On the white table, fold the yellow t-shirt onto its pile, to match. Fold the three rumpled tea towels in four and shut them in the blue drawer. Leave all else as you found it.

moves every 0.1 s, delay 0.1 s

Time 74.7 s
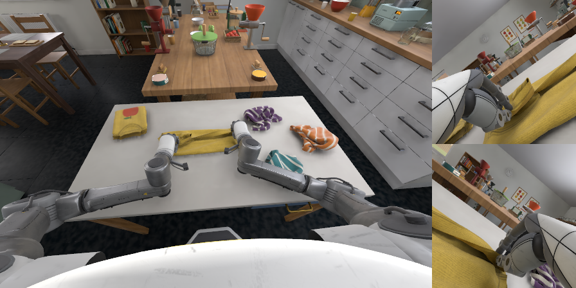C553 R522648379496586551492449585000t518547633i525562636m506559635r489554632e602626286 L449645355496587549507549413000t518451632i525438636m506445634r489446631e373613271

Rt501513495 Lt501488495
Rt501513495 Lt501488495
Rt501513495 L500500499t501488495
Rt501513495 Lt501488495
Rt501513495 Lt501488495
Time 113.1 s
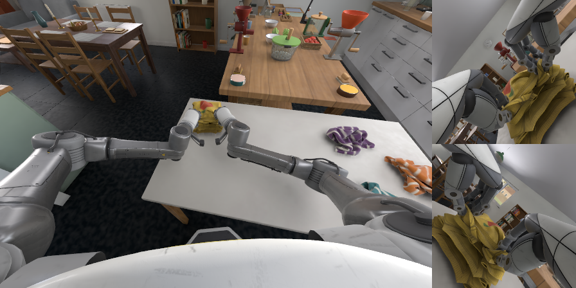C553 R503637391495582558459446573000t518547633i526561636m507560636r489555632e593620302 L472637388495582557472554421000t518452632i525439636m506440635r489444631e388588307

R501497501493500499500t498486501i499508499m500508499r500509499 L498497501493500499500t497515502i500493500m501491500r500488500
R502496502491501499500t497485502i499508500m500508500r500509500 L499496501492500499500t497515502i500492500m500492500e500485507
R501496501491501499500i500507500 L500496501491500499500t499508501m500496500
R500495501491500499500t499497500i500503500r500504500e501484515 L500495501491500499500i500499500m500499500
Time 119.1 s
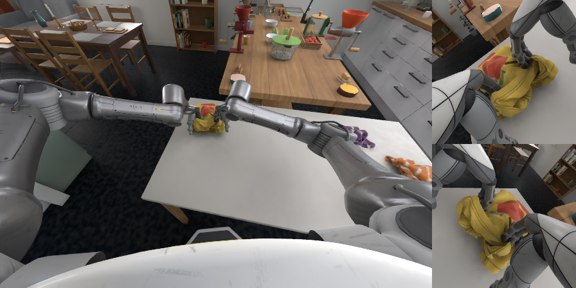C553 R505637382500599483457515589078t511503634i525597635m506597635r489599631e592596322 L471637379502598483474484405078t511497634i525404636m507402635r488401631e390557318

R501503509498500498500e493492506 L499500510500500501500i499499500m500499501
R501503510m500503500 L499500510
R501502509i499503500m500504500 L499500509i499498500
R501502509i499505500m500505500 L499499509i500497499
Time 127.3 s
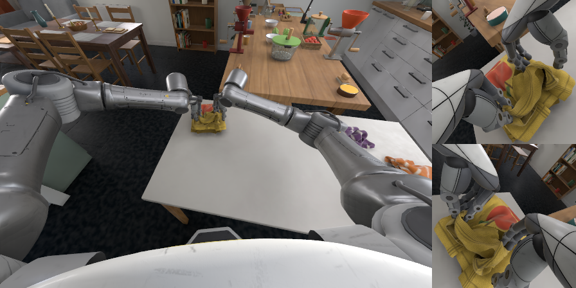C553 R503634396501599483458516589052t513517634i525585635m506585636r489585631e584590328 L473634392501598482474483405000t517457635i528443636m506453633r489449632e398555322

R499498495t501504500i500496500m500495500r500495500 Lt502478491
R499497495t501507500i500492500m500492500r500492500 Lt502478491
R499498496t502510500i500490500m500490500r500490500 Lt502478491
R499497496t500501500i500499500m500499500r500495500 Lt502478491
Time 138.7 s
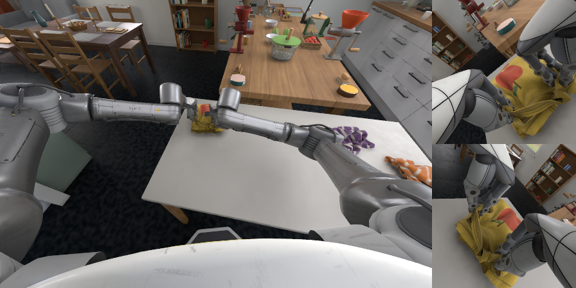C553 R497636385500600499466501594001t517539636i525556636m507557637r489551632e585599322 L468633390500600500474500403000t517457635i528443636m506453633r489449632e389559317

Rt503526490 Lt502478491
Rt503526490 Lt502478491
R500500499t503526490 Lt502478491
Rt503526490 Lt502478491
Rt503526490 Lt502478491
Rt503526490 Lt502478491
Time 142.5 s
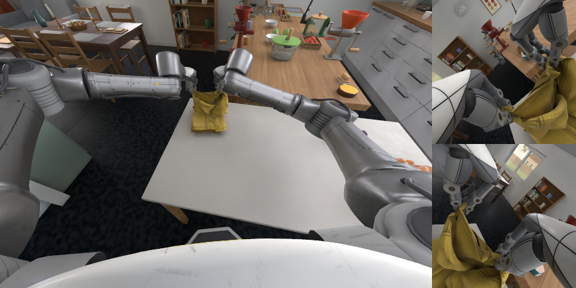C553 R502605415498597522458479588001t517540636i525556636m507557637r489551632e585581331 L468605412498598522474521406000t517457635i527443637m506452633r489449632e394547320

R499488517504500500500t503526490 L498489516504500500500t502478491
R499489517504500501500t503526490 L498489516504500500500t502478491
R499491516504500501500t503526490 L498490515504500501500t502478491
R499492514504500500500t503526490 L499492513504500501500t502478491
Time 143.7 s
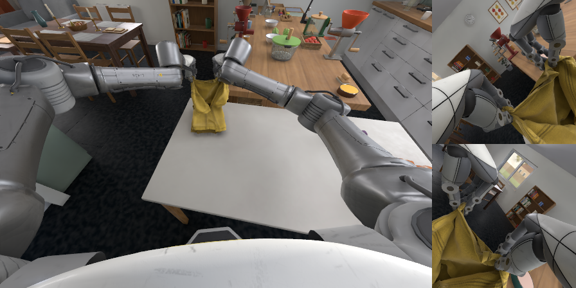C553 R501598428497595531457471586001t517540636i525556636m507557637r489551632e580577334 L467598425497595530473529408000t517457635i527443637m506452633r489449632e399548322

Rt503526490 Lt502478491
R501499498t503526490 Lt502478491
Rt503526490 Lt502478491
Rt503526490 Lt502478491
Rt503526490 Lt502478491
Rt503526490 Lt502478491
Rt503526490 Lt502478491
Rt503526490 Lt502478491
Rt503526490 Lt502478491
Rt503526490 Lt502478491
Rt503526490 Lt502478491
R500496499t503526490 L500496499t502478491
R500492499t503526490 L499492499501500500500t502478491
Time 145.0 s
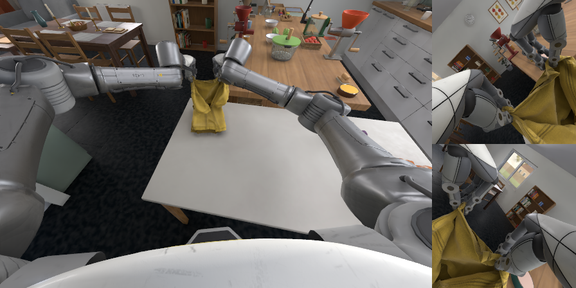C553 R501598427497595531457471586001t517540636i525556636m507557637r489551632e580577334 L467598424497595530474529408000t517457635i527443637m506452633r489449632e399548322

R499487500501500500500t503526490 L498488500t502478491e501493500
R499483501t503526490e496491504 L498484500501500500500t502478491e501490502
R499481501502501500500t503526490e496489504 L498482500501500500500t502478491e503491501
R499481501t503526490 L498481501502500500500t502478491e503490501
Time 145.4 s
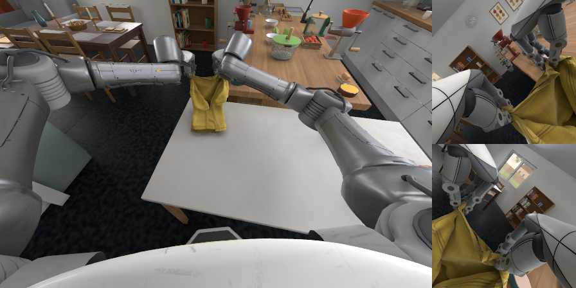C553 R501593428497595532458470585001t517540636i525556636m507557637r489551632e579573335 L467592425497595532474530408000t517457635i527443637m506452633r489449632e398543322

R499482501501500501500t503526490 L498482501t502478491e503493501
R499480502501500501500t503526490 L498481502t502478491e502493500
R499481502501500500500t503526490 L497482501501499500500t502478491e503493501
R498481502502500500500t503526491 L497481501502499501500t502478491
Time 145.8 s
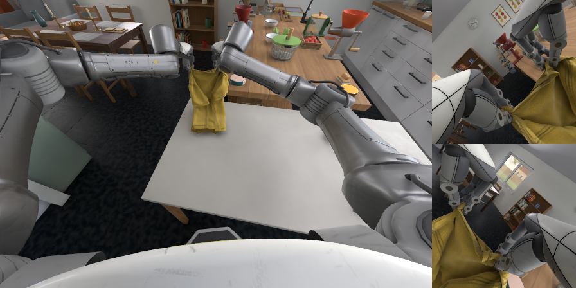C553 R500585429497594533458468585001t517540636i525556636m507557637r489551632e578569336 L466585426497594533474532409000t517457635i527443637m506452633r489449632e398539322

R498480501t503526491 L498480502502500501500t502478491
R499479501501500500500t503526490 L499479502t502478491
R499479502501500500500t503526490 L498480502501500500500t502478491
R499480502502500500500t503526490 L497480502502500500500t502478491
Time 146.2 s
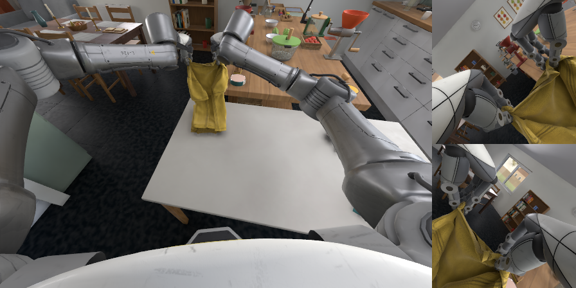C553 R499577431497594535458467585001t517540636i525557636m507557637r489551632e577565337 L465577428497594535474533409000t517457635i527443637m506452633r489449632e398535321

R498482503t503526490 L497481503t502478491
R497483504502500500500t503526490 L497484504501500500500t502478492
R497487506502500500500t503526490 L498487505502500500500t502478492
R498491507503500500500t503526490 L497491507503500501500t502478491
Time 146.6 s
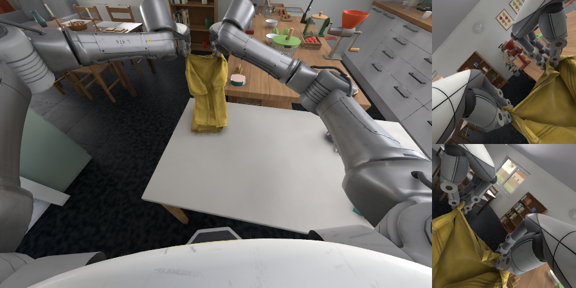C553 R498570433497593537458465584001t517540636i525557636m507557637r489551632e574562338 L464570430497593537474535410000t517456635i527443637m506452633r489449632e399533321

R498494507503500500500t503526490 L497494508503500501500t502479491
R499496507t503526490 L498497507502500500500t502478491e507501503
R500497504502500501500t503526490 L499498504502500500500t502478491
R500498501t503526490 Lt502478491
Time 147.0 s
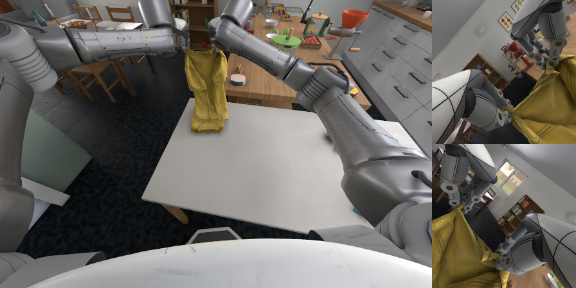C553 R497568437496592540458463583001t517540636i525557636m507557637r489551632e572561339 L463568434497592540474538411000t517456635i527442637m506452633r489449632e400532321

Rt503526490 Lt502478491
Rt503526490 Lt502478491
Rt503526490 Lt502478491
Rt503526490 Lt502478491
R501499498t503526490 L500498498t502478491
R501495495t503526490 L500495495t502478491
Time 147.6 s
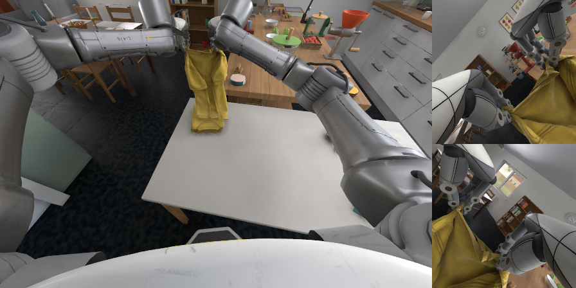C553 R497568437496591541459461582001t517540636i525557636m507557637r489551632e572561339 L463568434496591541474539412000t517456635i527442637m506452633r489449632e400532322

R501491491499500499500t503526490 L501491491499500500500t502478491
R501487487t503526490 L501487487t502478491
R501485484499500500500t503526490 L500484484499500500500t502478491
R501484483499500500500t503526490 L500484482498500500500t502478491
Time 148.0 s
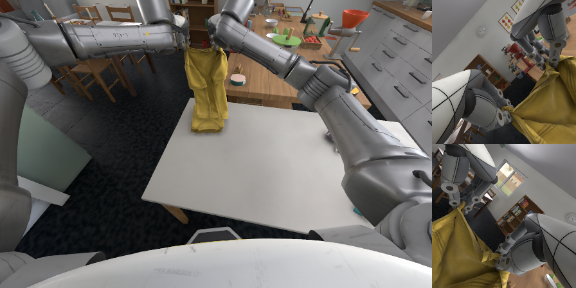C553 R498564433496592540458462583001t517540636i525557636m507557637r489551632e574559339 L463564430497592540474538411000t517456635i527442637m506452633r489449632e398529320

R500485482498500499500t503526490 L501484482t502478491
R500485482t503526490 L500484483498500500500t502478491
R500485482t503526490e504491500 L500485483t502478491
R501485482499500500500t503526490e505489500 L500484482t502478491
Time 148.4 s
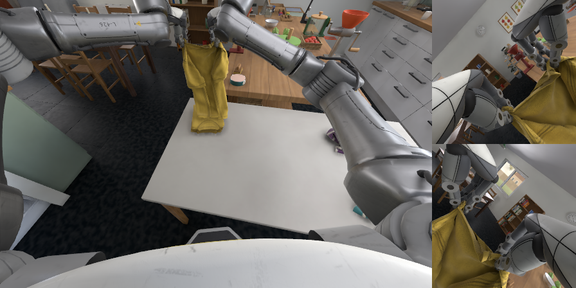C553 R498558426497592538458464583001t517540636i525557636m507557637r489551632e577556338 L463558423497592538474536410000t517456635i527442637m506452633r489449632e395524317

R501485482t503526490e503492500 L501483481t502478491
R501485481t503526490e501494501 L500484481t502478491
R500485481t503526490e502494500 L500484481t502478491
R500486481t503526490 L500485481t502478491
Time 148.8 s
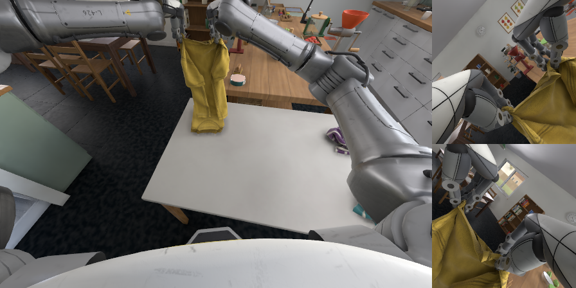C553 R498553419497593538458464584001t517540636i525557636m507557637r489551632e580553338 L463552416497593538474536410000t517456635i527442637m506452633r489449632e391520313

R500488481t503526490 L500487481t502478491
R500491480t503526490 L500491480t502478491e495491493
R501494479t503526490 L500493479499500500500t502478491
R501496479498500500500t503526490 L501495478498500500500t502478491
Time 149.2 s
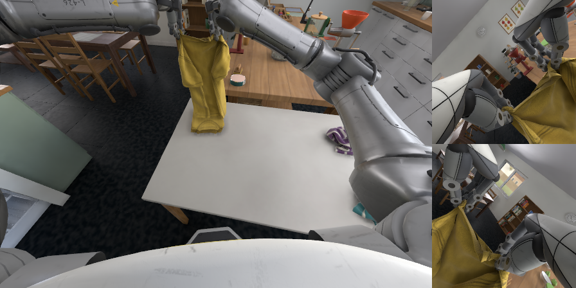C553 R498549412497593538458464584001t517540636i525557636m507557637r489551632e581552338 L463547409497592538474536410000t517456635i527442637m506452633r489449632e388517311

R501497479t503526490 L500496478t502478491
R501498478498500499500t503526490 L501497478498500500500t502478491
R501498477t503526490 L500497478t502478491
R501498478t503526490 L501498478t502478491
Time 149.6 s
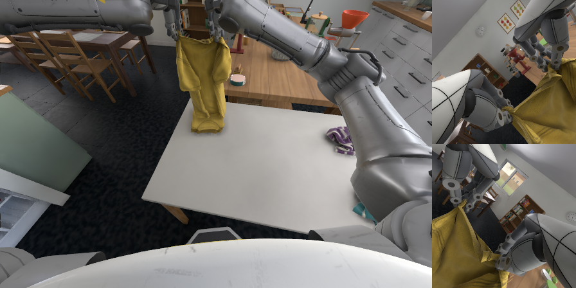C553 R498548403497593536458466584001t517540636i525557636m507557637r489551632e584552337 L463546400497593536474534410000t517456635i527442637m506452633r489449632e385515307

R501499480498500500500t503526490 L501498480498500501500t502478491
R501499485t503526490 L501499484t502478491
R501499489t503526490 L501499489t502478491
R501499493t503526490 L500499494t502478491
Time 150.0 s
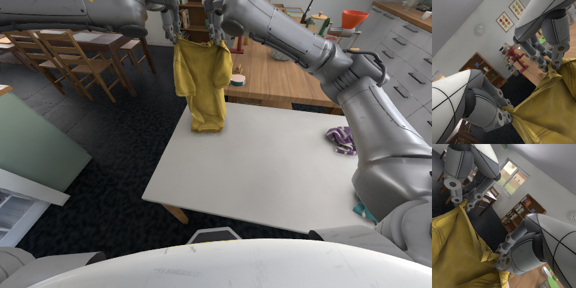C553 R498548395497594535458467585001t517540636i525557636m507557637r489551632e585552337 L464546392497594534474532409000t517456635i527443637m506452633r489449632e382513304

R501499497t503526490 Lt502478491
Rt503526490 Lt502478491
Rt503526490 Lt502478491
Rt503526490 Lt502478491
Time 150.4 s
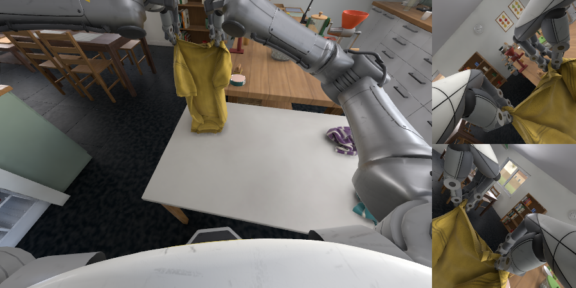C553 R498548394497594534458468585001t517540636i525557636m507557637r489551632e586552336 L464546391496594534474532409000t517456635i527442637m506452633r489449632e382513304

Rt503526490 L501499498t502478491
R501496497t503526490 L502496496499500500500t502478491
R503491494499500500500t503526490 L505493494t502478491
R504486490497500500500t503526490e502488500 L508490491498501499500t502478491e505491499
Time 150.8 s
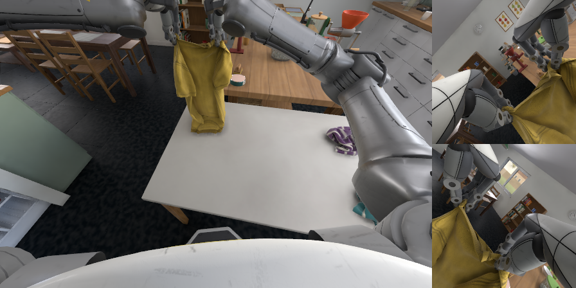C553 R498547393497594534458468585001t517540636i525557636m507557637r489551632e586551336 L464545390497594533474531409000t517456635i527443637m506452633r489449632e382512304

R505483487496500499500t503526490 L509488487497501499500t502478491
R505484485496500499500t503526490 L509488485496500500500t502478491
R504488484496500500500t503526490 L508491484496500500500t502478491
R504493484497500500500t503526490 L507495484496500500500t502478491
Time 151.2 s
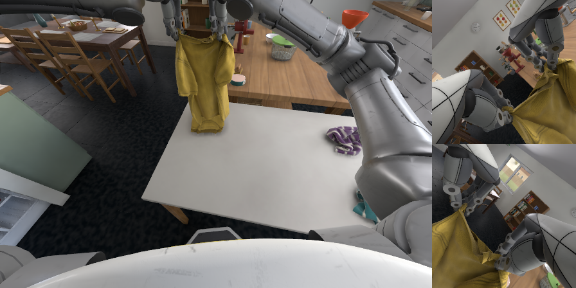C553 R500541388498596529458473587001t517540636i525557636m507557637r489551632e587545336 L468540385498596529474527408000t517456635i527443637m506452633r489449632e384507303

R504497483497500500500t503526490 L506498483497500500500t502478491
R503498482497500500500t503526490 L505498481497500500500t502478491
R502499480497500499500t503526490 L504498480497500500500t502478491
R501499480497500499500t503526490 L503498480497500500500t502478491
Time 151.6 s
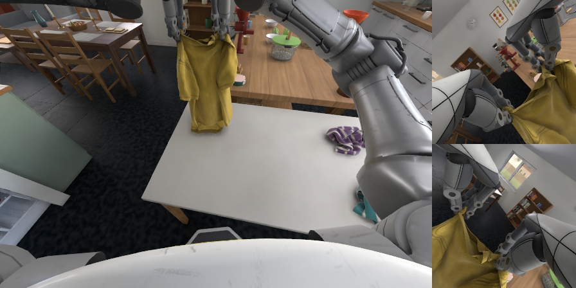C553 R501540382498597525458476588001t517540636i525557636m507557637r489551632e588545336 L470540379498597525474524406000t517456635i527443637m506452633r489449632e384505302

R501499481497500500500t503526490 L502499481497500500500t502478491
R501499484497500500500t503526490 L502499484t502478491
R500499487t503526490 L501499488498500500500t502478491
R500499492t503526490 L501499492t502478491
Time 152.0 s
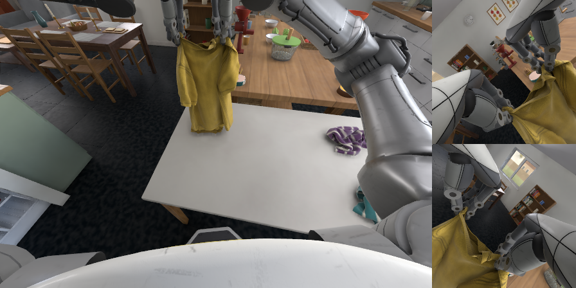C553 R502540374498598521458480588001t517540636i525556636m507557637r489551632e588544336 L471540371498598522474520406000t517456635i527443637m506452633r489449632e383504300

Rt503526490 L500499496t502478491
Rt503526490 Lt502478491
Rt503526490 Lt502478491
Rt503526490 Lt502478491
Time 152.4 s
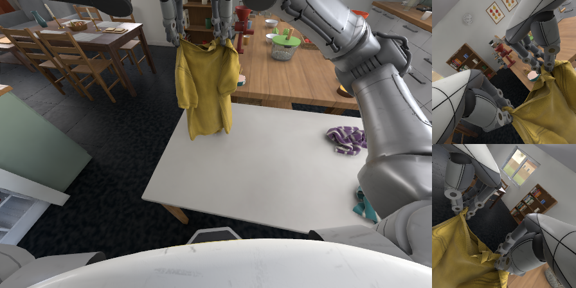C553 R502540373498598521458480589001t517540636i525556636m507557637r489551632e588544335 L471540370498598521474519405000t517456635i527443637m506452633r489449632e383504299

Rt503526490 Lt502478491
Rt503526490 Lt502478491
Rt503526490 L501498499t502478491
Rt503526490 Lt502478491
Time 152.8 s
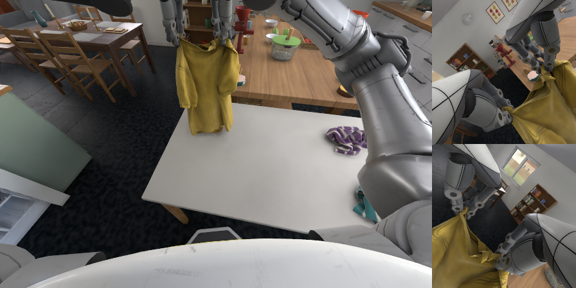C553 R502540373498598521458480589001t517540636i525556636m507557637r489551632e588544336 L471540370498598521474519405000t517456635i527443637m506452633r489449632e383503299

Rt503526490 Lt502478491
Rt503526490 Lt502478491
Rt503526490 Lt502478491
Rt503526490 Lt502478491
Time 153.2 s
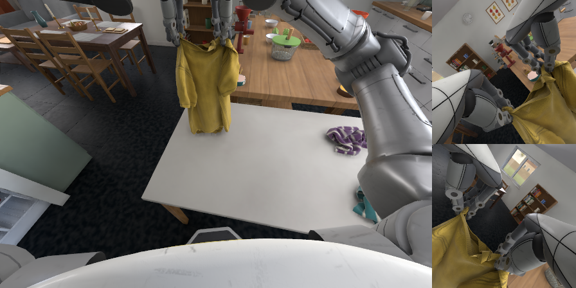C553 R502540373498598521458480589001t517540636i525556636m507557637r489551632e588544335 L471540370498598521474519405000t517456635i527443637m506452633r489449632e383503299

Rt503526490 Lt502478491 B496498497
Rt503526490 Lt502478491 B486495490
Rt503526490 Lt502478491 B473491481
Rt503526490 Lt502478491 B461486473
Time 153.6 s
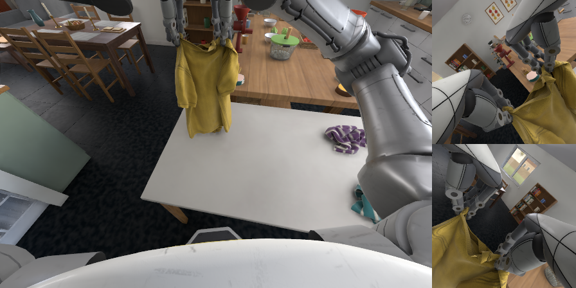C554 R502541372499598520458481589001t517540636i525556636m507557637r489551632e591543331 L471540369499598520474519405000t517456635i527443637m506452633r489449632e385503297

Rt503526490 Lt502478491 B452483467
Rt503526490 Lt502478491 B445481462
Rt503526490 Lt502478491 B441480459
Rt503526490 Lt502478491 B441479459
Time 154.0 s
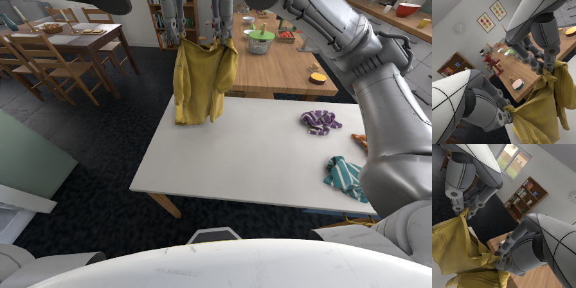C553 R502540372498598521458480589001t517540636i525556636m507557637r489551632e591543331 L471539369498598521474519406000t517456635i527443637m506452633r489449632e385503298

Rt503526490 Lt502478491 B444480461
Rt503526490 Lt502478491 B450483465
Rt503526490 Lt502478491 B458486470
Rt503526490 Lt502478491 B469489478
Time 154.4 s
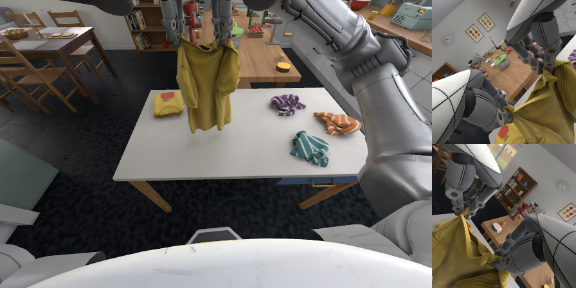C553 R502540373498598521458480588001t517540636i525556636m507557637r489551632e589544334 L471539370498598521474519405000t517456635i527442637m506452633r489449632e384503300

Rt503526490 Lt502478491 B482493487
Rt503526490 Lt502478491
Rt503526490 Lt502478491
Rt503526490 Lt502478491
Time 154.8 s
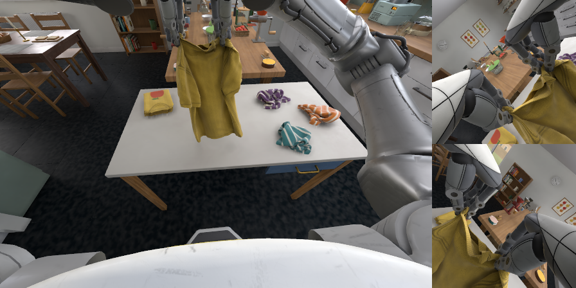C553 R502540374498598521458480588001t517540636i525556636m507557637r489551632e587544337 L471540371498598521474519405000t517456635i527442637m506452633r489449632e382504301

Rt503526490 Lt502478491
Rt503526490 Lt502478491
Rt503526490 Lt502478491
Rt503526490 Lt502478491
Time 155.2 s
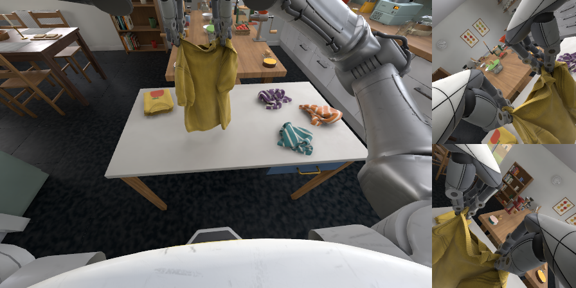C553 R502540373498598521458480589001t517540636i525556636m507557637r489551632e588544335 L471539370498598521474519405000t517456635i527442637m506452633r489449632e383503299

Rt503526490 Lt502478491
Rt503526490 Lt502478491
Rt503526490 Lt502478491
Rt503526490 Lt502478491
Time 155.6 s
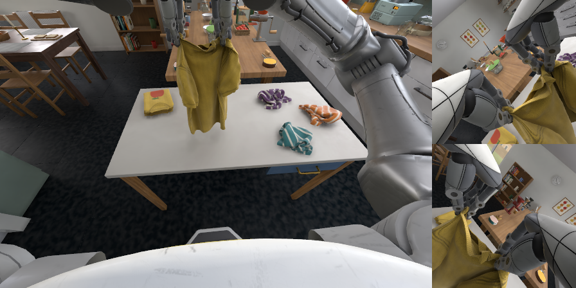C553 R502540373498598521458481589001t517540636i525556636m507557637r489551632e588544335 L471540370498598520474519405000t517456635i527442637m506452633r489449632e383503299

Rt503526490 Lt502478491
R502501497t503526490 L502502497t502478491
R505506495501500500500t503526490 L504507495501500500500t502478491
R509512493502500500500t503526490 L508512494502500500500t502478491
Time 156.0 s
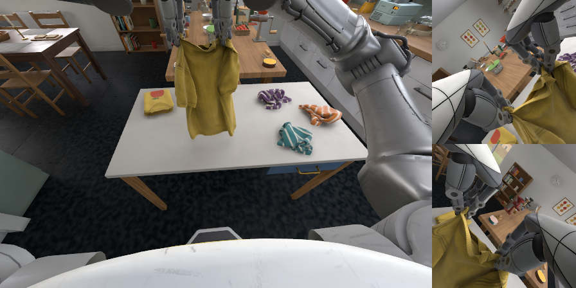C553 R502541373498598521458480589001t517540636i525556636m507557637r489551632e590545335 L472540370498598521474520406000t517456635i527442637m506452633r489449632e383504300

R512516493502500500500t503526490 L511516493502500500500t502478491
R514517496502500500500t503526490 L513518496502500500500t502478491
R515518500502500500500t503526490 L513519500502500500500t502478491
R514517506t503526490 L512518506502500500500t502478491
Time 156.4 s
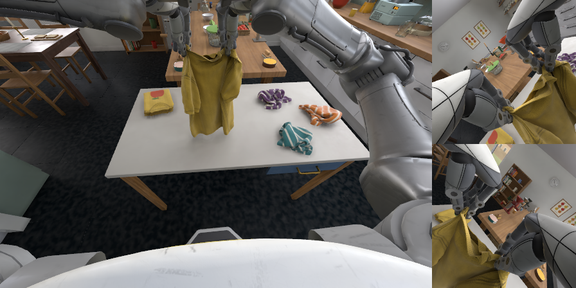C553 R507547371498597524458478588001t517540636i525556636m507557637r489551632e594549333 L475546368498597523474522406000t517456635i527442637m506452633r489449632e384507303

R512517510501500500500t503526490 L510517510502500500500t502478491
R509515513502500500500t503526490 L507515513502500500500t502478491
R506513516t503526490 L504513516502500500500t502478491
R503512518502500501500t503526490 L502512518502500500500t502478491e506510509
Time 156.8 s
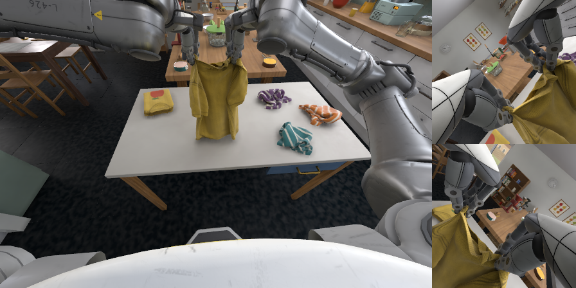C553 R512555376498596526458475587001t517540636i525556636m507557637r489551632e600557330 L480555373498596526474525407000t517456635i527442637m506452633r489449632e389513309

R501511520503500501500t503526490 L500511520503500500500t502478491
R500512520t503526490 L500512519t502478491
R499513519502500500500t503526490 L499513518502500500500t502478491
R499514518502500500500t503526490 L498513518502500500500t502478491
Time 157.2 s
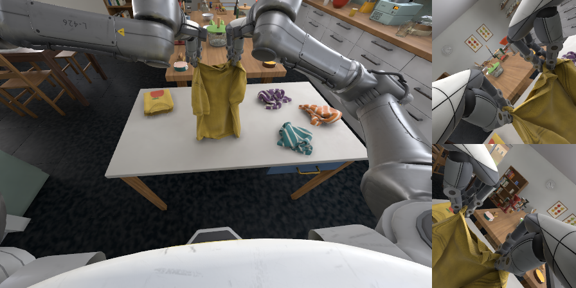C553 R512560385497596529458473587001t517540636i525557636m507557637r489551632e600562329 L480560382497596529474527407000t517456635i527442637m506452633r489449632e391517313

R499514517t503526490 L497514517502500500500t502478491
R498514516502500500500t503526490 L498515516502500500500t502478491
R498515516503500500500t503526490 L498516517502500500500t502478491
R499515516t503526490 L498515517502500500500t502478491
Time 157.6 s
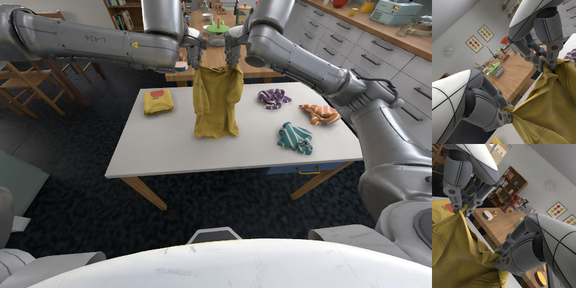C553 R512567393497595531458471586001t517540636i525557636m507557637r489551632e599566329 L480567390497595531474529408000t517456635i527442637m506452633r489449632e392523315

R499515517502501501500t503526490 L498516516502501500500t502478491e504514506
R498516516t503526490 L498515516t502479491e504514506
R498516516502500500500t503526490 L497516516502500500500t502479491e504515506
R499515516t503526490 L497516516t502479491e504516506
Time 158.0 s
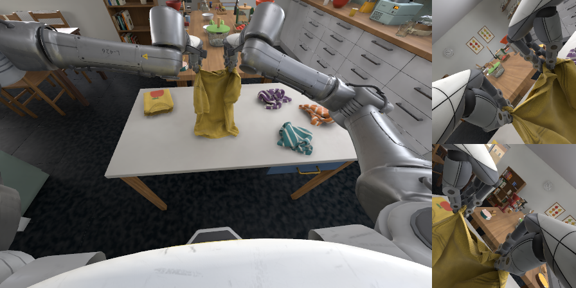C553 R511573400497595532459470586001t517540636i525557636m507557637r489551632e598570329 L479573397497595532473530409000t517456635i527442637m506452633r489449632e393527317

R499516516t503526490 L498515516t502478492e505515506
R499516516t503526490 L498515516t502478492e506515506
R499516516t503526490 L498515516501500500500t502478492e507514506
R499515516t503526490 L498516516t502478491e507515506
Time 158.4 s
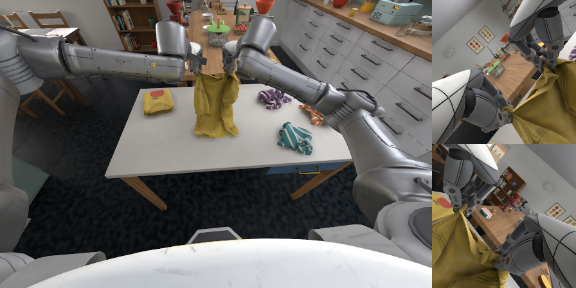C553 R511580408497594533458469585001t517540636i525557636m507557637r489551632e596573329 L478580405497594533473531409000t517456635i527442637m506452633r489449632e395533319

R498515516t503526490 L498516516t502479491e508514506
R498516516t503526490 L498516516t502479491
R499516516t503526490 L497515516t502479491
R499515516t503526490 L498515516501500499500t502478492
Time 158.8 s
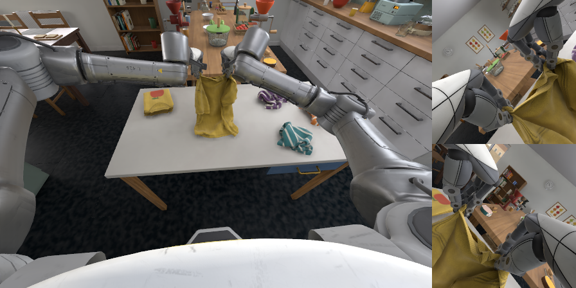C553 R510588416497594533458469585001t517540636i525557636m507557637r489551632e592577330 L477588413497594533473531409000t517456635i527442637m506452633r489449632e399539322

R498515516t503526490 L498516516t502478492
R499515515t503526490 L498516515t502478492
R499514513t503526490 L498514514t502478491
R499511511t503526490 L498511511t502479491
